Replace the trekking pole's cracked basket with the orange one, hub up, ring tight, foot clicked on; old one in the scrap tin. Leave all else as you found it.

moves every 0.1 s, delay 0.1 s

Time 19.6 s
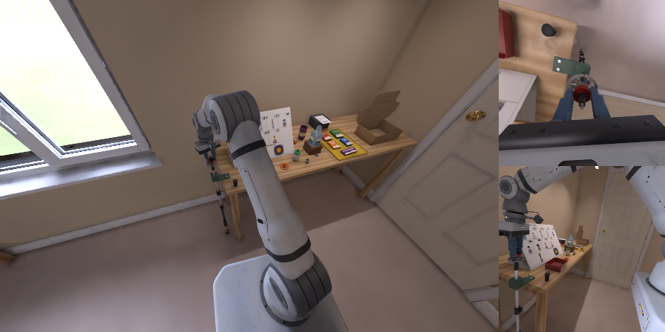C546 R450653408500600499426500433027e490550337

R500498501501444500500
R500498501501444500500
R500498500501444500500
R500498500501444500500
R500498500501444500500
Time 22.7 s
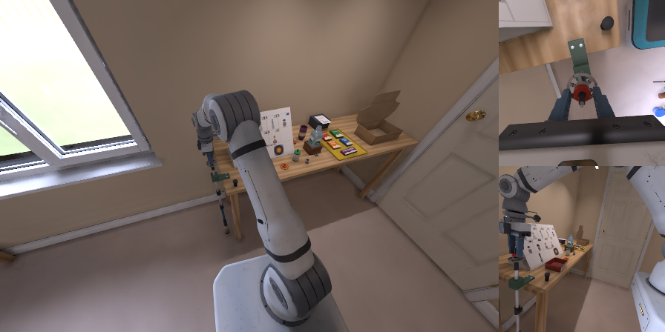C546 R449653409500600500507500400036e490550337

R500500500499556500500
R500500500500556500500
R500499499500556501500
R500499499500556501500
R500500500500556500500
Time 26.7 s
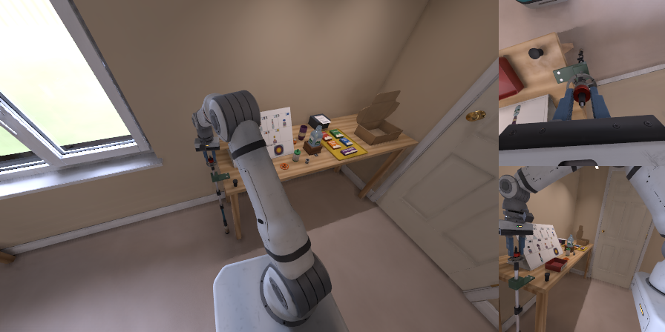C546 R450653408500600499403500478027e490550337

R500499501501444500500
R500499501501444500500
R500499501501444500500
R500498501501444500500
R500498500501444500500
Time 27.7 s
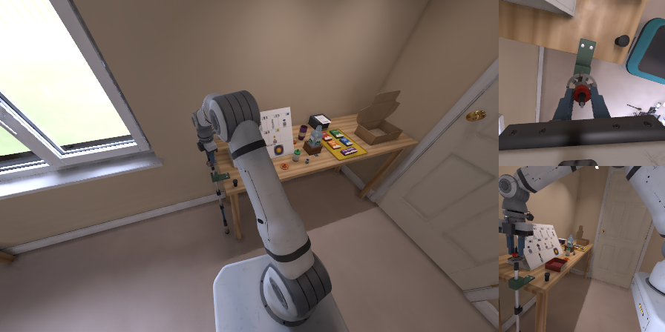C546 R450653408501600499566499425027e490550337

R500498500501444501500
R500498500501444500500
R500498500501448500500
R500498500501467501500
hold
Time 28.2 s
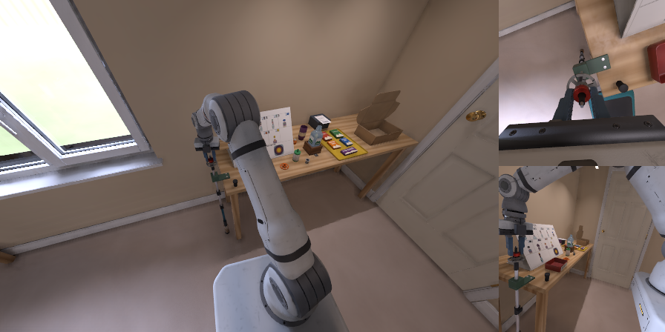C546 R450653409500600500599500517027e490550337

R500498500500498500500
hold
hold
R500498500500500500510
R500498500500500500509
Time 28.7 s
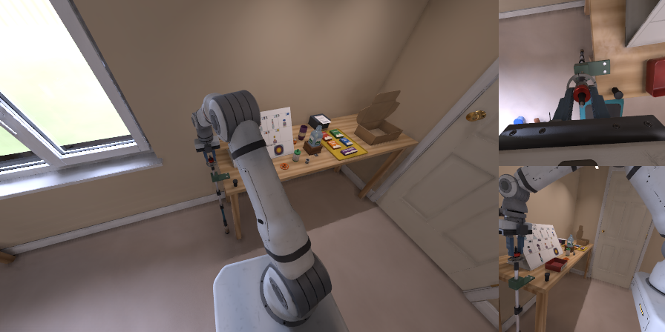C546 R450653409500600500596500527027e490550337

hold
hold
R501501499500504500500
R501500499500523500500
R500500500500544501500
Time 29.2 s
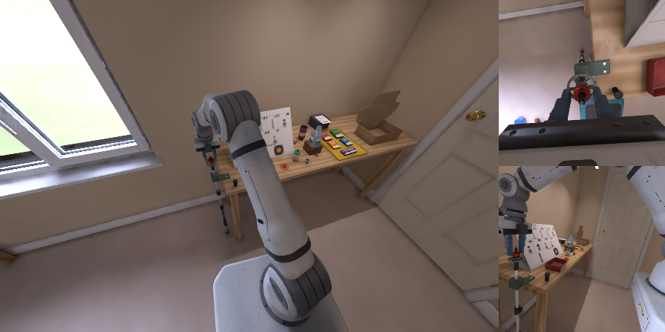C546 R450652409500600500597500525036e490550337

R500500500500554501500
R500500500500555500500
R500499500499556500500
R500500499499556500500
R500500500500556500500
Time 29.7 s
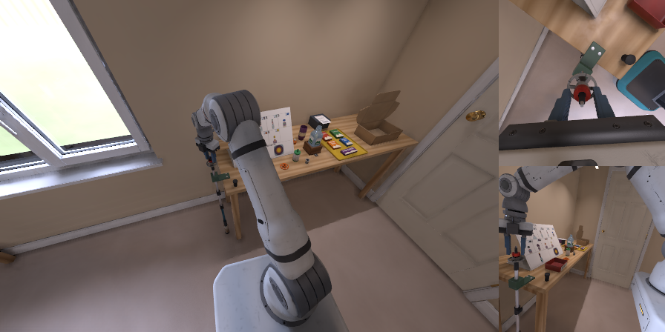C546 R450652409500600500578500438036e490550337

R500500500500556500500
R500500500500556501500
R500500500500556501500
R500500499500556500500
R500500499499555500500
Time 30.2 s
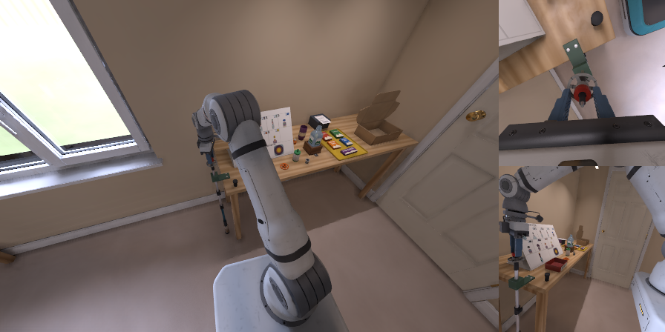C546 R450652409500600500486500401036e490549337

R500500500499555501500
R500500501500556501500
R500500500500556500500
R500499499499556500500
R500499500499556500500
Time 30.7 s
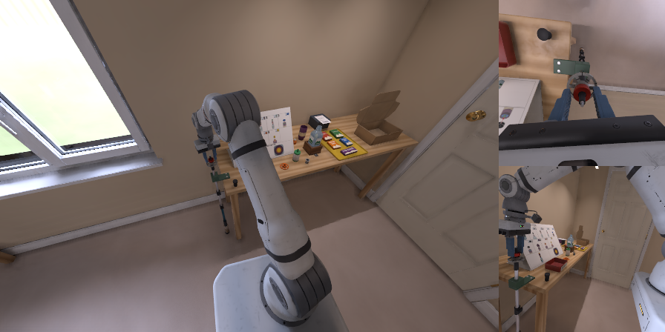C546 R450653409500600500408500461036e490550337

R501500500500556500500
R500501500500556501500
R500500499500556501500
R500499500500556500500
R500499500500556500500
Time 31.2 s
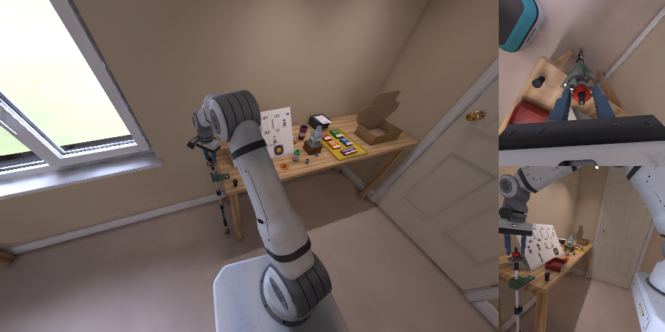C546 R450653409500600500420500559036e490550337

R500500500500556501500
R500500500500556501500
R500500500500556500500
R500500500499555500500
R500500500500555501500
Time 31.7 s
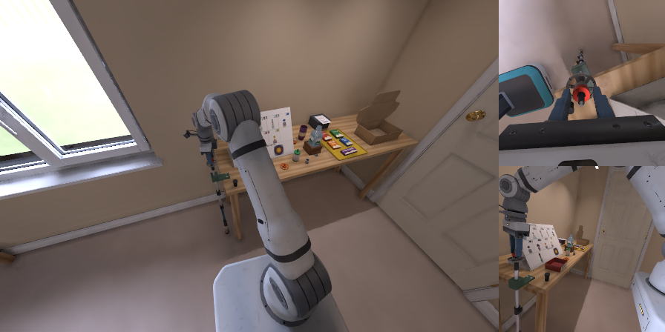C546 R449653409500600500500500600036e490550337

R500500500500552501500
R500500499500533500500
R500500500500512500500
R500500500500502500500
R501499500500500500464
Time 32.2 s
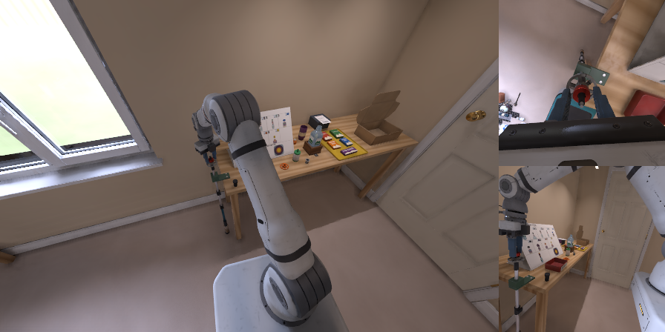C546 R449653409500600500572500569036e490550337

hold
hold
hold
R500500500
hold
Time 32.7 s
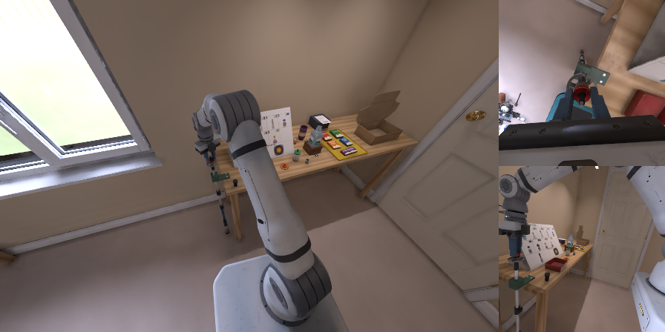C546 R450653409500600500572500569027e490550337

R500500500500496500500
R500500500500478500500
R500499500500457499500
R500499500500447499500
R500499500501446500500
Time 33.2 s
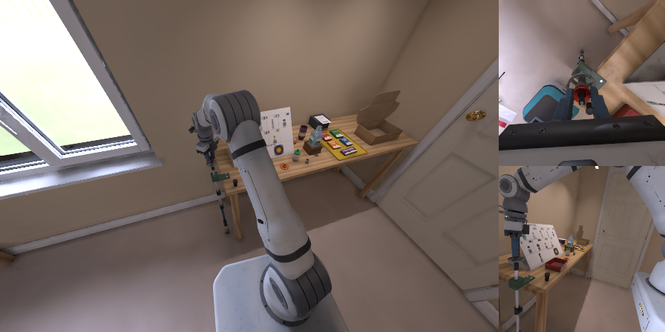C546 R450653408500600500537500593027e490550337

R500499500501445500500
R500499500501445500500
R500499500501445500500
R500498500501445500500
R500498500501445500500
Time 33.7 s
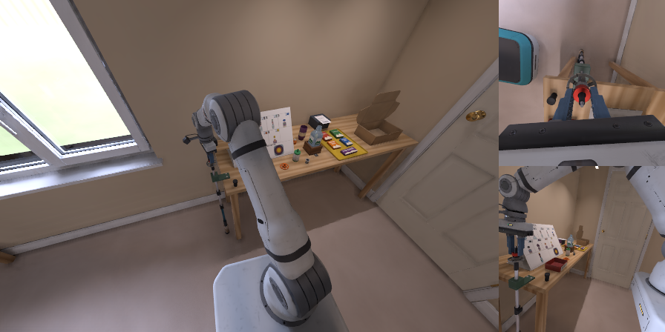C546 R450653408500600499441501581027e490550337

R500498500501445500500
R500498500501445500500
R500498500501446500500
R500498500501446500500
R500497500501445500500
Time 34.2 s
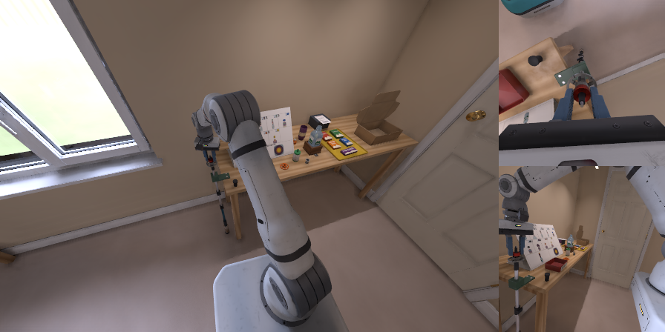C546 R450652408500600499400500503027e490550337

R500497500501445500500
R500497500501445500500
R500497500501445500500
R500497500501445500500
R500499500501445500500
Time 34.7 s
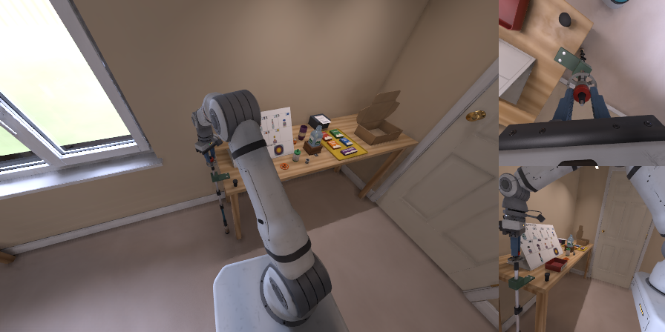C546 R449652409500600500453500412027e490549337

R500500500500449499500
R501500500500468499500
R500500500500488500500
hold
hold
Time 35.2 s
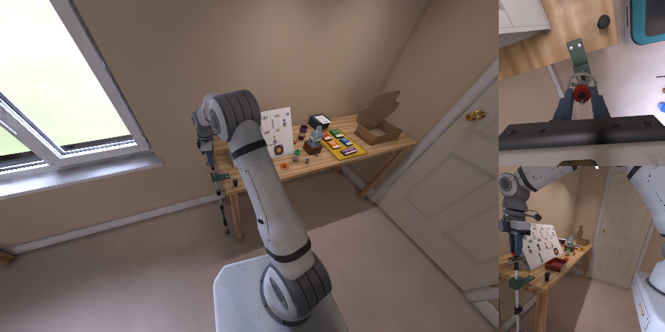C546 R449652409500600500511500401027e490549337

R500495500500503500500
R500490500500507500500
R500485499500511500500
R501481499500513500500
R501479500500515500500
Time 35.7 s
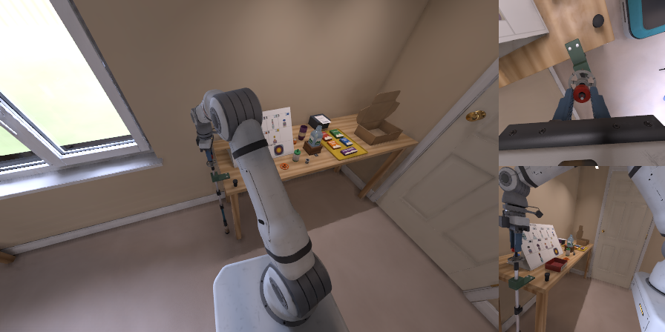C546 R449647409500600500499500400027e491548336

R502478500500515500500
R509481501500516500500
R520485501499517500500
R534500503499517500500
R544516505500517500500
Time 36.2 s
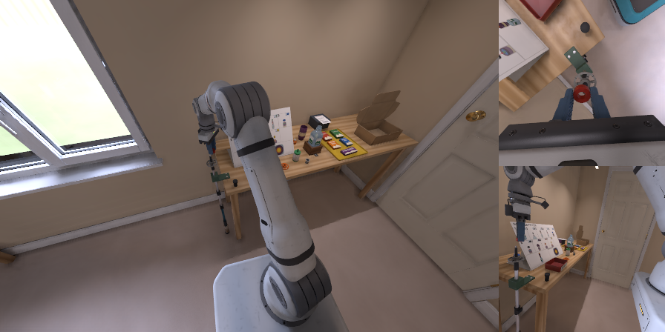C546 R454638409500600500473500404027e495544333

R548526505500517500500
R547528505500518500500
R542533504500518500500
R534539503500519499500
R522546502500519499500
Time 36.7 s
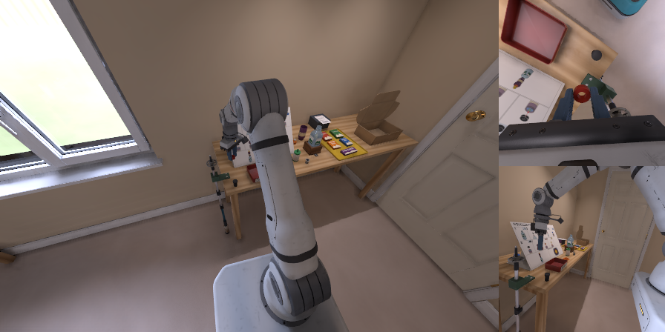C546 R479653411499600500440499420027e504543336

R513551501500518500500
R506553501500518500500
R502552501501517500500
R500545500501512500500
R499536499500507500500
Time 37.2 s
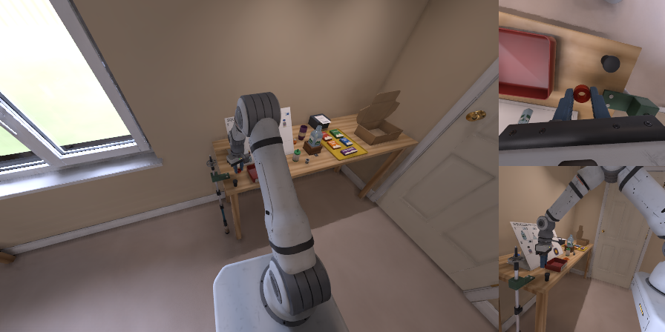C546 R484680412500600500418500443027e504554347

R500524500
R500514500500501500517
R500506500
hold
hold
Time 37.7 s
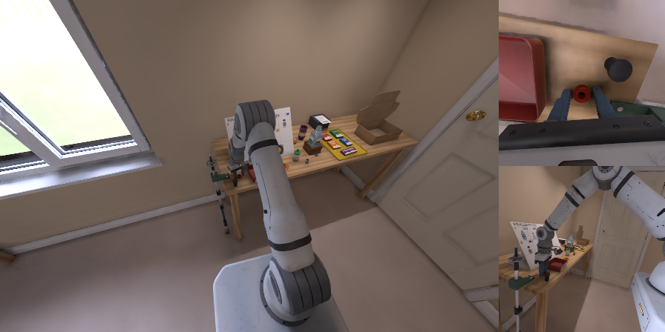C546 R484690412500600500415500447037e502561352

hold
hold
R500490500
R500478500
R500464499500498500500
R500453499500497500500
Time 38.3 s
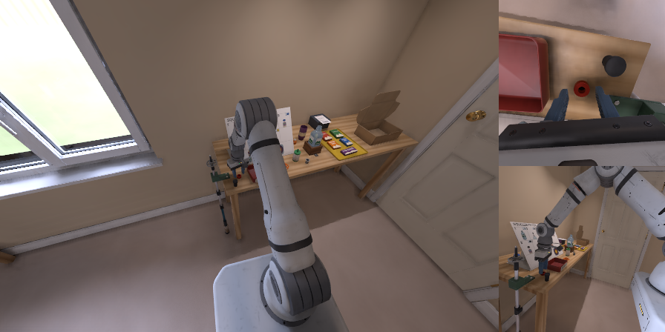C546 R484684412500600500415500447044e503559351

R500446499500496500500
R498444499500496500500
R491445499500496500500
R482448498500495500500
R470455496500495500500
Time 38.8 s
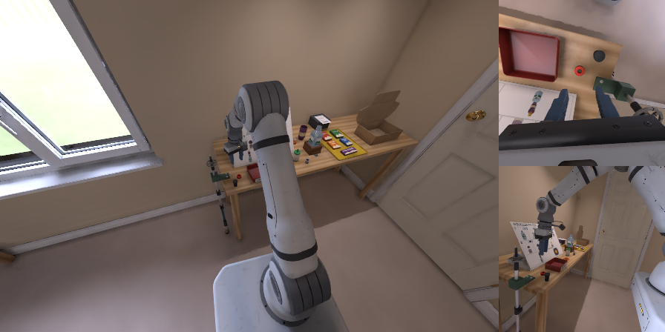C546 R481655412500600500420500441044e506545339

R461462495499495500500
R453470495499495500500
R450477495500495500500
R451487495500496500500
R458498496500496500500
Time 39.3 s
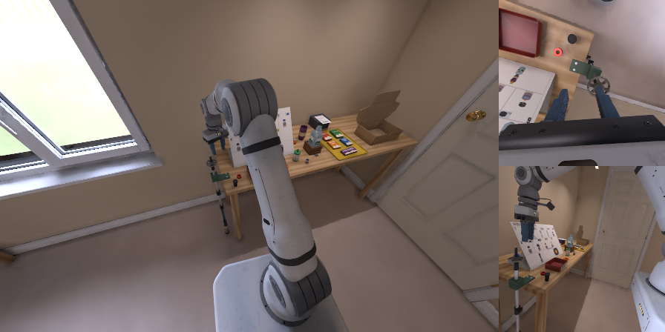C546 R459638409500600500425500433044e498542332

R475516498500496501500
R491531499500496501500
R500536500500497500500
R500534500500498500500
R500526500
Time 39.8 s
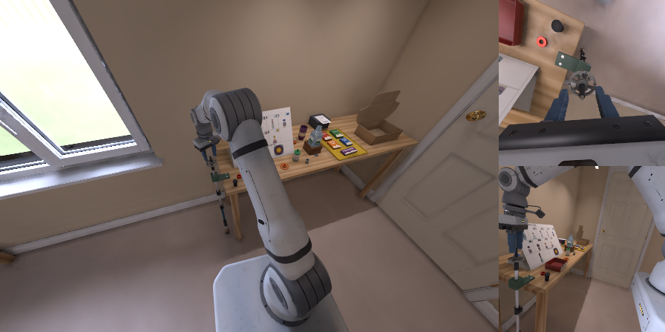C546 R450650408501600500430500429044e491548336

R501517500
R501508500
hold
hold
R500499500500500500460
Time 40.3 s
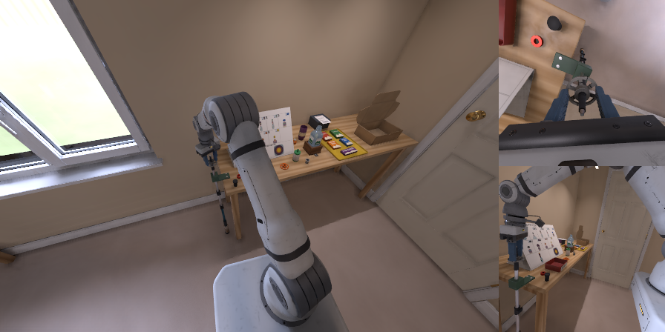C546 R450656408500600500430500428044e490551338

R500499500500500500460
R500500500500500500460
hold
hold
hold
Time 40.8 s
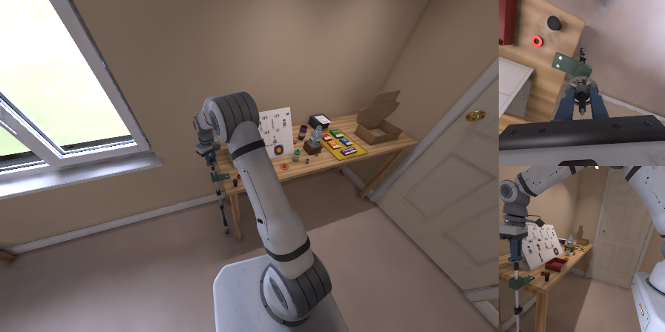C546 R450656409500600500430500428024e490551338

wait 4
R500501500
hold
hold
R500495500500499500500
R500487500500498500500
R500477500500498500500
R500471499500497500500
R500468500500497500500
R503469500500497500500
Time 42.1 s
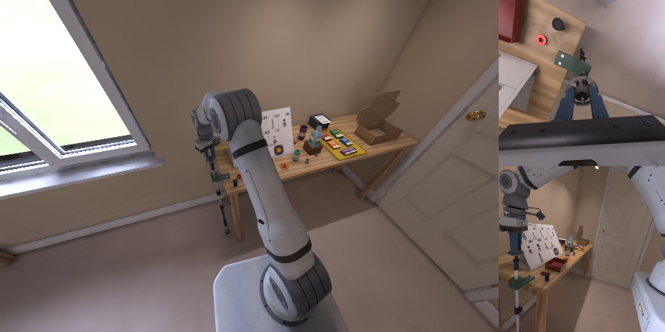C546 R450648409500600500433500426024e491548336

R513473502500497500500
R526480503500496500500
R539494506500496500500
R547507507500497500500
R550513508500497499500
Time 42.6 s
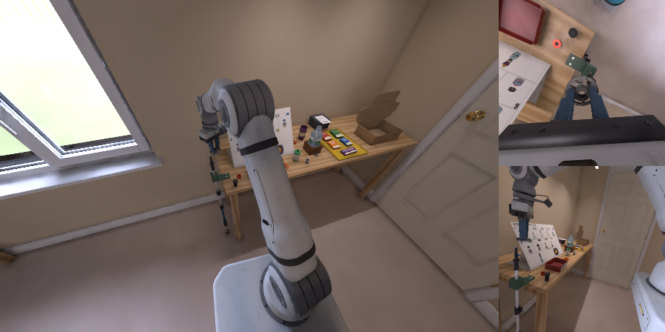C546 R457636410500600500437500422024e498542332

R551514508500497499500
R551513508500497500500
R551513508500497500500
R551513507500497499500
R551513507500497499500
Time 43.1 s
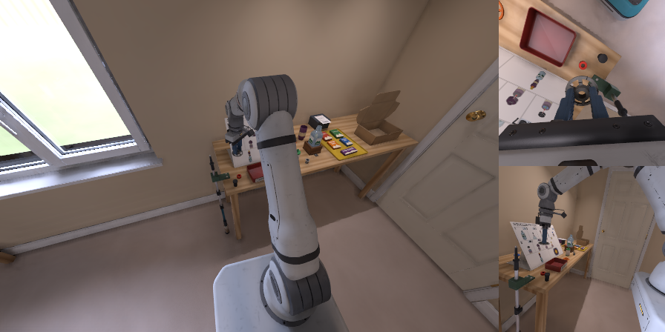C546 R487644414499600500442499418024e509541335

R550514507500497499500
R548517508501497500500
R538528506501497500500
R526539504500497499500
R513545502500497499500
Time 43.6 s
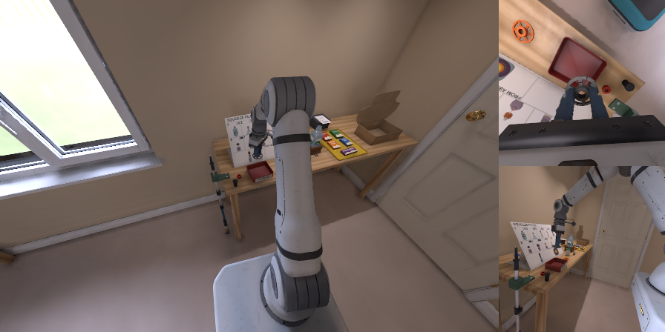C546 R510652418499600500447500416024e520543340

R504544501
R500533500
R499522500
R500510500
R500503500
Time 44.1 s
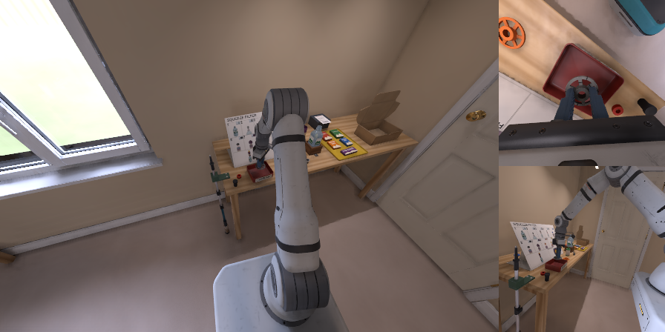C546 R515672418500600500449500414024e520552349

hold
hold
R500509499
R500519499
R500527500
